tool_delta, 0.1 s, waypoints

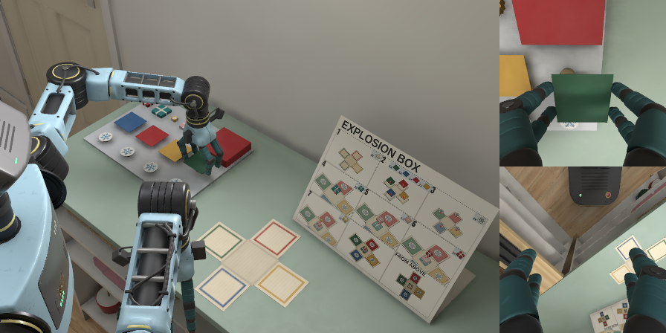R -122 827 569, 0 100 0, -15 0 99, 112, tips 19 -66 131, 19 66 131, -19 66 131, -19 -66 131. L -130 1050 1151, 1 100 1, 75 0 -66, 69, tips 19 42 131, 19 -43 131, -19 -43 131, -19 43 131. Base. Camera 1121, 0 68 73, 100 0 0

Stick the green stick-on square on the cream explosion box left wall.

R499499500500500500500 L451574496500499500485t500498500i500503500m500503500r500497500 B500499500
